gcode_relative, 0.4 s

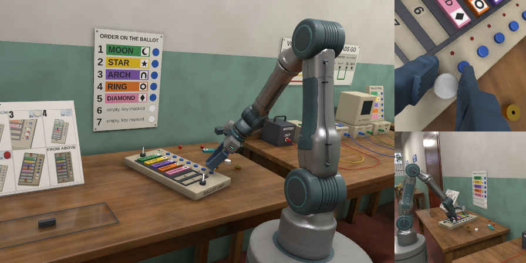R 476 89 72, 37 43 -82, 86 -50 13, 26. Base. Camera -601 685 551, 86 -42 -28, -41 -91 10

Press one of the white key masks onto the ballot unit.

G91 G1 X-0.1 Y0.7 Z-4.9 A0.0 B0.0 C0.0 S0.4
